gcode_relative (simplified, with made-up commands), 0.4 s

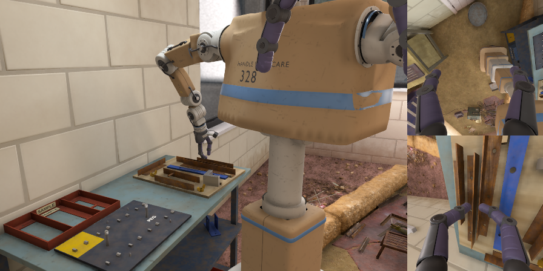R -208 -602 931, -33 -10 -94, 89 28 -35, 14, tips 0 -16 146, 0 15 147. L 424 329 1387, 0 0 -100, 0 -100 0, 126, tips 0 75 146, 0 -74 147. Base. Camera 703 484 1391, -61 -75 -25, -77 64 -1

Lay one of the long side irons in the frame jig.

T1 G91 G1 X-3.1 Y-1.3 Z-11.1 A0.0 B-0.2 C0.0 S13.7
T2 G91 G1 X0.3 Y0.1 Z-0.3
